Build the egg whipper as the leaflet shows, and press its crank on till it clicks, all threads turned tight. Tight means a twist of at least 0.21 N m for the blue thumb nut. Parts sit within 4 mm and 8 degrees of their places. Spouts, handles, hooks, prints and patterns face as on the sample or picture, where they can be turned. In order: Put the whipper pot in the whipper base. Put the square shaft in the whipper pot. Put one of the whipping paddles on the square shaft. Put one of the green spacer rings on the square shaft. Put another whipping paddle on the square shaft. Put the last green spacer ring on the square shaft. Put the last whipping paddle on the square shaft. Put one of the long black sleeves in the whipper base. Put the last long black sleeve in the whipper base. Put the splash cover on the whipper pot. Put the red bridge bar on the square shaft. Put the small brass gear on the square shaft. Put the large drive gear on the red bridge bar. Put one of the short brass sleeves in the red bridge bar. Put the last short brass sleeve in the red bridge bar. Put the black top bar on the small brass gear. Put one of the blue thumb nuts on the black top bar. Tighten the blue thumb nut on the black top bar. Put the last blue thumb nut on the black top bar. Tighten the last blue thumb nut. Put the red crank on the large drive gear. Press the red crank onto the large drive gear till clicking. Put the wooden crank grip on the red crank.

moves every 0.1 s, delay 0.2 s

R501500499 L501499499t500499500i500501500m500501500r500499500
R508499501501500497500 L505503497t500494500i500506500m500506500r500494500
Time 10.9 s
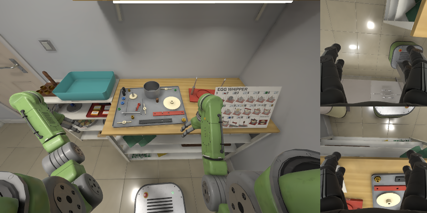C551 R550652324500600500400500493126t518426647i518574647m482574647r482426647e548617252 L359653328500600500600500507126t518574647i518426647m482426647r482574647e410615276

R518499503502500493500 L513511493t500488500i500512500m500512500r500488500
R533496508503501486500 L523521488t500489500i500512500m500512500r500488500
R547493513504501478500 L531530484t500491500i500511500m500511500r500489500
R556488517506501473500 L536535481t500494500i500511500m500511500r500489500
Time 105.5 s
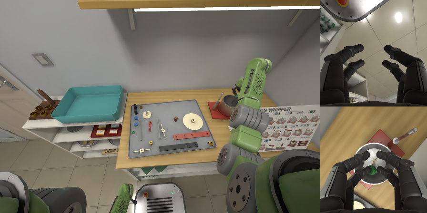C551 R635634388527593526568501426011t518486647i518513647m482514646r482487646e581591306 L433771249477597489455479413040t518528647i518472647m482472647r482528647e449647212

R500499498r500498501
R500498498
R500498498
R500498497r500499501
R500497497
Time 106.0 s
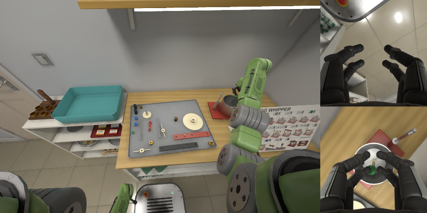C551 R635634388527593526568500426011t518486647i518513647m482514646r482486647e581591305 L433771249477597489455479413040t518528647i518472647m482472647r482528647e449647212

R500497497
R500498497
R500498497r500501499
hold
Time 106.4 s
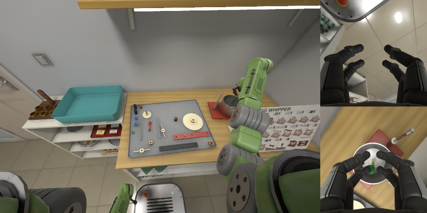C551 R635634387527593526568500427011t518486647i518513647m482514646r482485647e581592305 L433771249477597489455479413040t518528647i518472647m482472647r482528647e449647211

hold
hold
hold
hold
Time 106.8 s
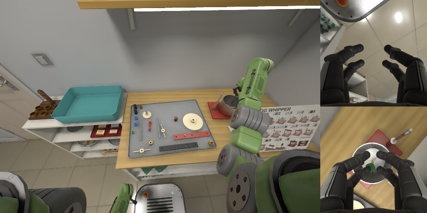C551 R635634387527593526568500427011t518486647i518513647m482514646r482486646e581592305 L433771249477597489455479413040t518528647i518472647m482472647r482528647e449647211

R498499498
hold
hold
hold
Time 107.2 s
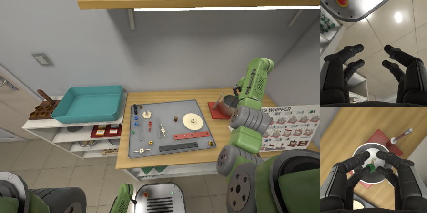C551 R635634386527593526568500426011t518486647i518513647m482514646r482486646e581592304 L433771249477597489455479413040t518528647i518472647m482472647r482528647e449647211

hold
R500498498
R501498497
R501499497
R501499497
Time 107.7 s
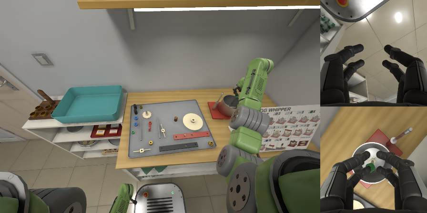C551 R635634386527593526568500427011t518486647i518513647m482514646r482486646e581592304 L433771249477597489455479413040t518528647i518472647m482472647r482528647e449647211

R501498498
R501498498
R501498498
R500499497
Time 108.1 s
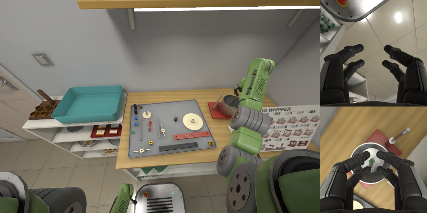C551 R636633386527593526568500427011t518486647i518513647m482514646r482486646e581592304 L433771249477597489455479413040t518528647i518472647m482472647r482528647e449647211

R500498497
hold
hold
hold
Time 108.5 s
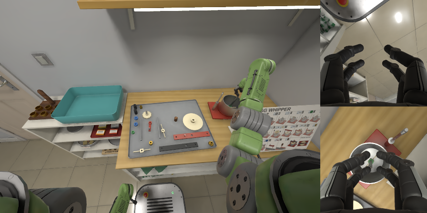C551 R637633385527593526568500427011t518486647i518513647m482514646r482486646e581592304 L433771249477597489455479413040t518528647i518472647m482472647r482528647e449647211

R498488499499498499500t500494500i500506500m500505500r500495500
R493477498499496499500t500489500i500511500m500511500r500489500
R476471494498491499500t500486500i500515500m500515500r500486500e490496497
R457476489496486498500e480505492
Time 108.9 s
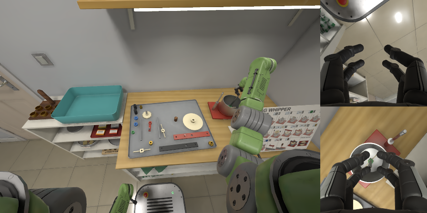C551 R636629385528593526570499428021t518481647i518518647m482518646r482482646e581590304 L433771249477597489455479413040t518528647i518472647m482472647r482528647e449647211

R444485487495482497500e473512488
R438496485494479497500
R437505484493474497500
R438509484492471496500
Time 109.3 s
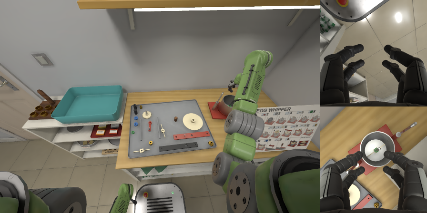C551 R616623380525593527585492447042t518471647i518529647m482529647r482472646e571594299 L433771249477597489455479413040t518528647i518472647m482472647r482528647e449647212

R440511484491467495500
R442511483491463494500
R445511483492461494500e479517483
R449510484492460494500e482517485 Le500500501
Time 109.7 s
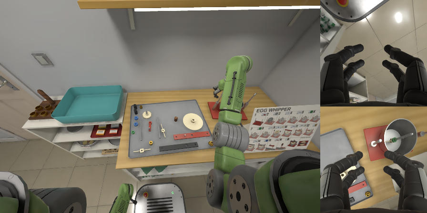C551 R591627374520594527598481492042t518471647i518529647m482529646r482471646e560601290 L433771249477597489455479413040t518528647i518472647m482472647r482528647e450647211

R454509485493460494500
R457508485493460494500
R459510485494460494500
R461508485495459494500
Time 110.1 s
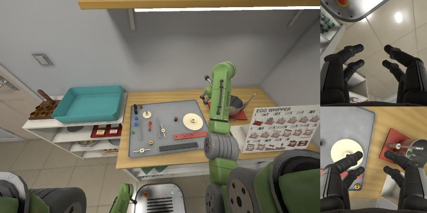C551 R571631368514595528584474547042t518471647i518529647m482529646r482471646e553608284 L434771249477597489455479413040t518528647i518472647m482472647r482528647e450647212

R463507485495459494500
R464507484496460494500e491512489 Le499500500
R465508484497460494500e492513488
R466508484498460493500e492512487
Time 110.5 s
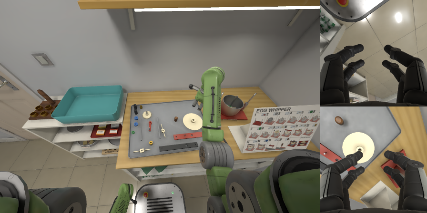C551 R556634362507596528542471586042t518471647i518529647m482529646r482471646e549612278 L434771249477597489455479413040t518528647i518472647m482472647r482528647e450647212

R466507484499460493500e493512489 Le500502499
R466506483499460493500e493508487
R467506483500460494500
R467507482500460493500
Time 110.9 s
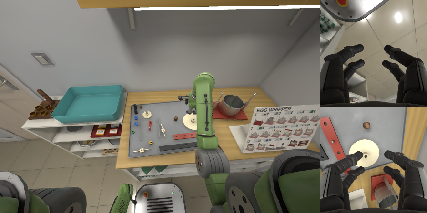C551 R541636356501596529485471595042t518471647i518529647m482529646r482471646e545617273 L434770249477597489455479413040t518528647i518472647m482472647r482528647e450647211

R466508481501461493500
R465507481502461493500
R464507480503461493500
R463508478503460493500
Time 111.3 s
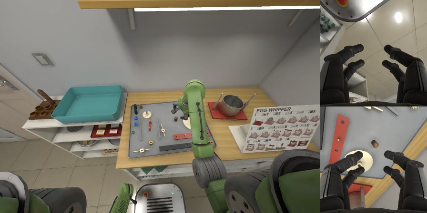C551 R527639348494595530433474570042t518471647i518529647m482529646r482471646e543622267 L434771249477597489455479413040t518528647i518472647m482472647r482528647e450647212

R460509475504460493500
R458509473504461493500
R454509470505462493500
R452511468505463493500
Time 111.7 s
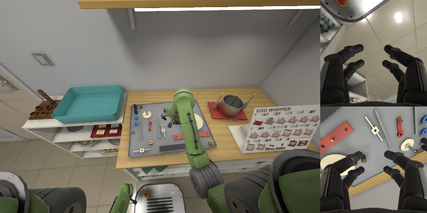C551 R510643339488595530404481521042t518471647i518529647m482529646r482471646e541627261 L434771249477597489455479413040t518528647i518472647m482472647r482528647e450647212

R450512466505466494500
R449512465505469494500
R450514464505473495500
R451516464504477496500
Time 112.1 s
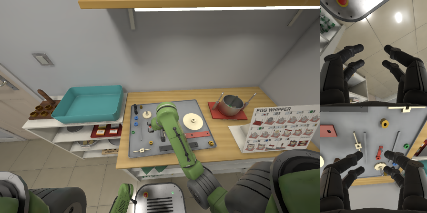C551 R489648325483594530405492471042t518471647i518529647m482529646r482471646e539632255 L434771249477597489455479413040t518528647i518472647m482472647r482528647e450647212

R457518468503482498500
R465520474503486498500
R477519483502491499500
R488517491501494500500
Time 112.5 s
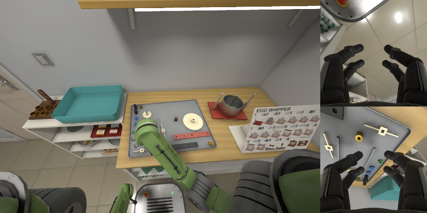C551 R471655312479593530416499446042t518471647i518529647m482529646r482471646e537636253 L434771249477597489455479413040t518528647i518472647m482472647r482528647e450647212

R496510497
R500503499500499500500
hold
hold
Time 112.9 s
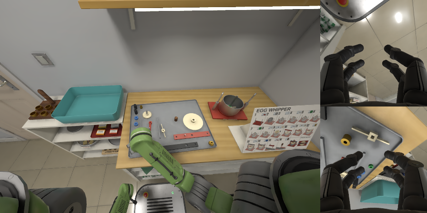C551 R468660309478593530419500441042t518471647i518529647m482529646r482471646e537638252 L434771249477597489455479413040t518528647i518472647m482472647r482528647e450647212

hold
hold
R501500500
R502501500
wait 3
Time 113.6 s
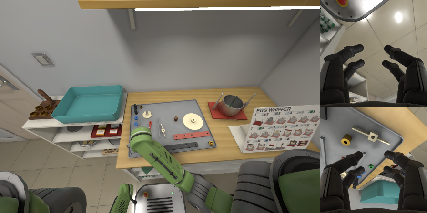C551 R468660309478593530419500441042t518471647i518529647m482529646r482471646e538638252 L434771249477597489455479413040t518528647i518472647m482472647r482528647e450647212

R501507500
R501513500
R501514500500499500500
R500511500501499501500
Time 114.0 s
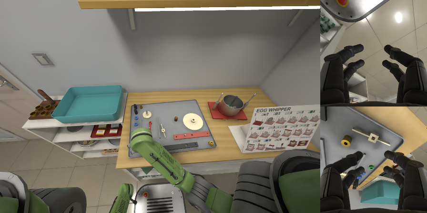C551 R468663309478593530419500441042t518471647i518529647m482529646r482471646e539639251 L434771249477597489455479413040t518528647i518472647m482472647r482528647e450647212

R500518499
R500526499
R501524499
R501517500
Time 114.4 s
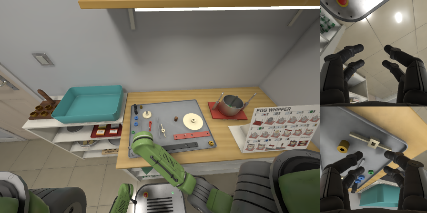C551 R468671309478593530420500441042t518471647i518529647m482529646r482471646e541641249 L434771249477597489455479413040t518528647i518472647m482472647r482528647e450647212

R501511500
R500508500
R500504499
R501502499
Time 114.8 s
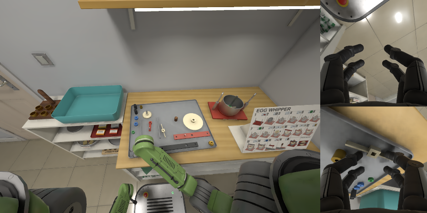C551 R468676309477592531420500441042t518471647i518529646m482529646r482471646e542642248 L434771249477597489455479413040t518528647i518472647m482472647r482528647e450647212

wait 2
R501501499
R501500499t500503500i500498500m500497500r500502500
Rt500509500i500492500m500492500r500508500
Rt500506500i500495500m500494500r500505500
Rt500504499i500493499m500494499r500507499
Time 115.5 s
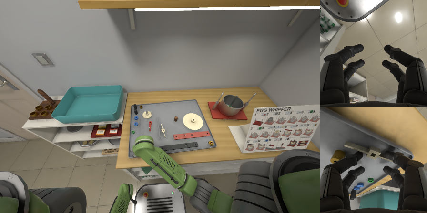C551 R468676309477593530420500441037t518474647i518527646m482527647r482473646e542642248 L434771249477597489455479413040t518528647i518472647m482472647r482528647e450647212

Rt500508497i500489497m500489497r500511497
Ri500489497
Rt500505499i500493499m500494499r500506499
Rt500502500i500497500m500501501r500499501
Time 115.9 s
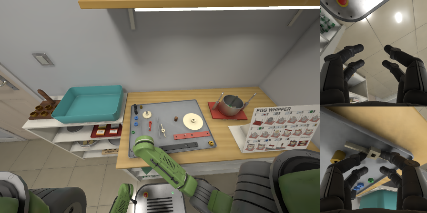C551 R468676309477593530420500440023t518480645i518520645m482516644r482484644e543642248 L434771249477597489455479413040t518528647i518472647m482472647r482528647e450647212

R500498500
R500493500
R501486500t500503499i500496499m500500501r500500501
R501474500
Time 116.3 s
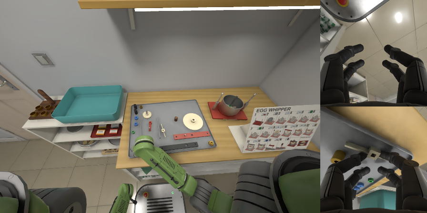C551 R468675309477593530420500440024t518480646i518520646m482517645r482484645e542642249 L434771249477597489455479413040t518528647i518472647m482472647r482528647e450647212

R500470500
R500497500
R500526500
R501514500
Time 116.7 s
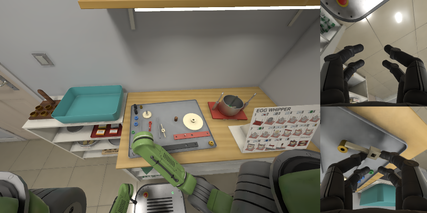C551 R468668309477592531420500440024t518480646i518520646m482516646r482484646e541640250 L434771249477597489455479413040t518528647i518472647m482472647r482528647e450647212

R501482500t500504500i500494499m500498499r500502499
R501471499t500505499i500493498m500497498r500503498
R500479499i500494498m500498499r500502499
R500489499t500504499i500495499m500501500r500499500
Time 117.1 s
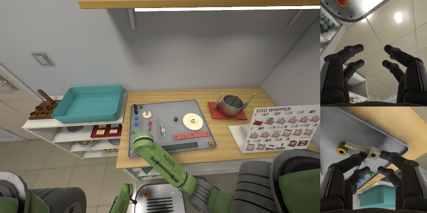C551 R468666309477592531420500440023t518480647i518520646m482515645r482485645e540640250 L434771249477597489455479413040t518528647i518472647m482472647r482528647e450647212

hold
R501500500
Rt500503499i500494498
hold
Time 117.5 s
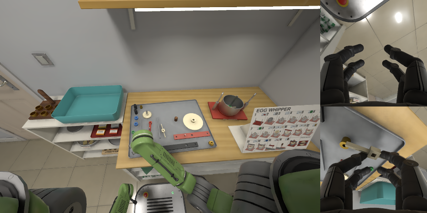C551 R468664309477593531420500440023t518481647i518520647m482515645r482485645e540639250 L434771249477597489455479413040t518528647i518472647m482472647r482528647e450647212

hold
R509497506499501500500
R519493513499502500500e503500502
R531489522499504500500e504499503
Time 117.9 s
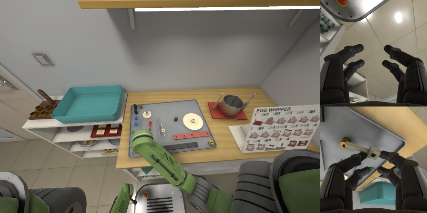C551 R470663310478593530419500441023t518480647i518520646m482516645r482485645e540639251 L434771249477597489455479413040t518528647i518472647m482472647r482528647e450647212

R539486528498505500500e503497504
R544485532498507500500e502496507
R545485532498508499500
R544485531498509499500t500505499i500493498m500498500r500502500
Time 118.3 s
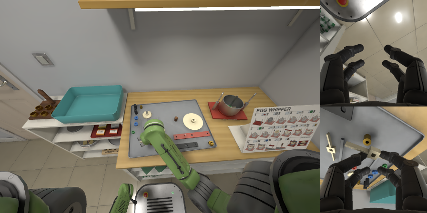C551 R484658321479593529415498447023t518480647i518520646m482516645r482485645e541638252 L434771250477597489455479413040t518528647i518472647m482472647r482528647e450647212

R545484531498510499500t500506498m500497499r500503499
R545484530498512499500t500505498m500498499r500502499
R546484530497513499500t500504499i500494498m500501500r500499500
R546485529497515499500t500504499i500493498m500501500r500499500
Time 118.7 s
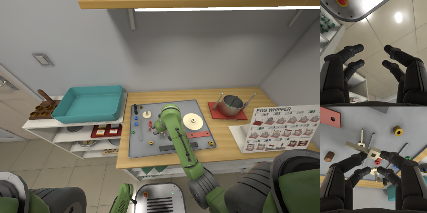C551 R503652334484594528409497459023t518481646i518520646m482514644r482487644e541634258 L434771249477597489455479413040t518528647i518472647m482472647r482528647e450647212

R546485528497517498500t500503499i500494498
R545485527497518498500t500505498i500493498
R545484526498519498500i500492498m500499500r500501500e505477519 Le500500501
R543485524498519498500t500506498i500491497m500498499r500502499e506477518
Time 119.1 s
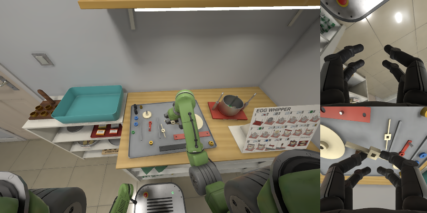C551 R522646346491596526402496481023t518480647i518520646m482514645r482486644e542627267 L434771249477597489455479413040t518528647i518472647m482472647r482528647e450647212

R542486522498520498500t500506498i500490497m500497499r500503499e507477517 Le500498503
R541486521499520498500t500507498m500497499r500503499e507480517 Le500499500
R541487519499520498500i500489497m500497500r500503500
R540486518500519498500
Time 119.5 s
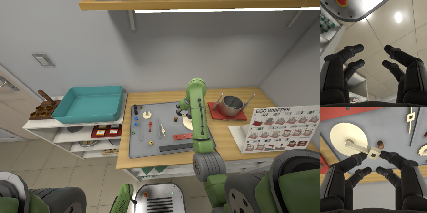C551 R540641356500597524400498509023t518481646i518519646m482512644r482488644e545618274 L434772249477597489455479413040t518528647i518472647m482472647r482528647e450648213

R540486517501519498500
R540487517501520498500t500508498m500498500r500502500
R541487516501520497500
R543486516501519497500
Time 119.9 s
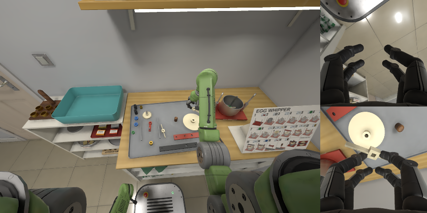C551 R558636364509597522407500537022t518481646i518519646m482510644r482490644e549612282 L434771249477597489455479413040t518528647i518472647m482472647r482528647e450647212

R545485516502519497500
R547485516502519497500t500506498i500491497m500503500r500497500
R549485516503519497500t500505499i500493498m500505501r500495501e517489523
R550484515503518497500t500504499i500494498m500505501r500495501e519489523
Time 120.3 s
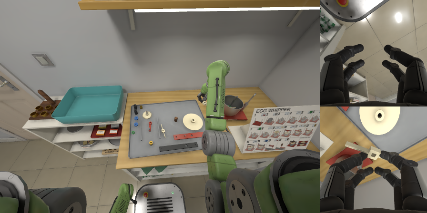C551 R577630371518596519421503561022t518481647i518519647m482509644r482491644e555605291 L434771249477597489455479413040t518528647i518472647m482472647r482528647e450647212

R551484514503516497500
R551483514503514497500t500506498i500492497m500499500r500501500
R552484513503513498500t500508497i500489496m500496499r500504499
R552485513503511498500i500488496
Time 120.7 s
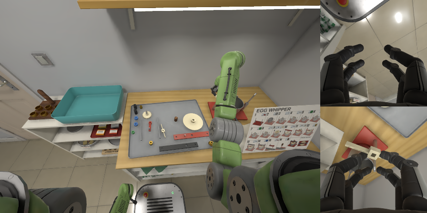C551 R598623377525595517438503578023t518481647i518520647m482513645r482487645e563598300 L433771249477597489455479413040t518528647i518472647m482472647r482528647e450647211

R553487512503510497500t500509497m500496499r500504499
R553491512503508497500t500508498m500498500r500502500
R552497512503507498500t500507498i500490497m500501500r500499500
R546508510503506498500t500506499i500492498m500503501r500497501
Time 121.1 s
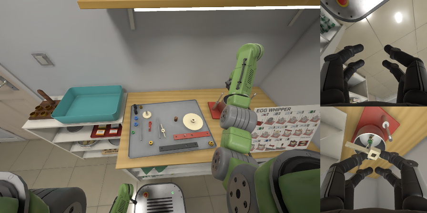C551 R621618383530594515450502587022t518481647i518519646m482509644r482491644e574590308 L433771249477597489455479413040t518528647i518472647m482472647r482528647e449647211

R537518508503505498500t500505498i500493498m500504501r500496501
R522522505502503498500t500504499i500494499m500504502r500496502
R508518502502502499500m500504501r500496501
R500511500t500503499i500495499
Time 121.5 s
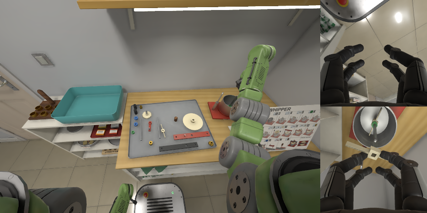C551 R637624386532593515457500590023t518481647i518520647m482512645r482488645e581587311 L433771249477597489455479413040t518528647i518472647m482472647r482528647e449647211

Rm500503501r500497501
Ri500496499
Ri500495499
hold
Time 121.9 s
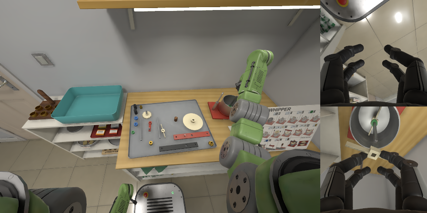C551 R637627387533593516458499591023t518481647i518520647m482516646r482485646e582589310 L433771249477597489455479413040t518528647i518472647m482472647r482528647e449647211

hold
R498499499i500496499
R497498498t500503499
hold
hold
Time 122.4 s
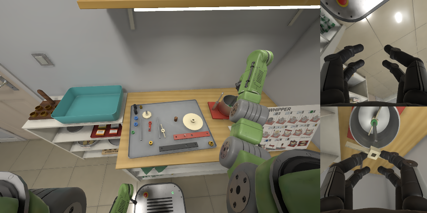C551 R637627387533593516458499591023t518481647i518520647m482516646r482484646e581589310 L433771249477597489455479413040t518528647i518472647m482472647r482528647e449647211

Rm500501500r500499500
hold
R498500499
R496502500
R495505501i500495498m500499499r500501499
R496508501500499500500t500504499i500493498m500497499r500503499
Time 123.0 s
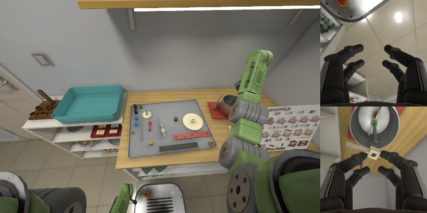C551 R636627386533593516458499591023t518481647i518520647m482517646r482483646e581590310 L433771249477597489455479413040t518528647i518472647m482472647r482528647e449647211

R497509500t500505498
R498509499i500492497m500497499r500503499
R498506499
hold
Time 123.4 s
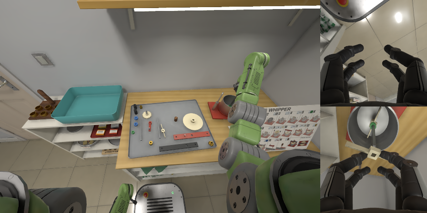C551 R635631387533593516457499590023t518481647i518520647m482515645r482486645e581592310 L433771249477597489455479413040t518528647i518472647m482472647r482528647e449647211

hold
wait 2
R499499498
R499501498501499499500
R499503499
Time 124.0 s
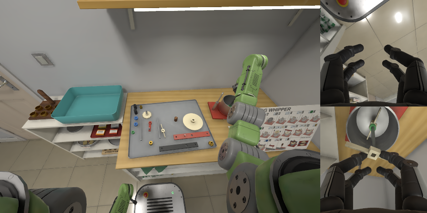C551 R635632387533593516457499590023t518481647i518519647m482513645r482487645e580592310 L433771249477597489455479413040t518528647i518472647m482472647r482528647e449647211

R499505499500500500500
R499504499
R499500498
R499495498
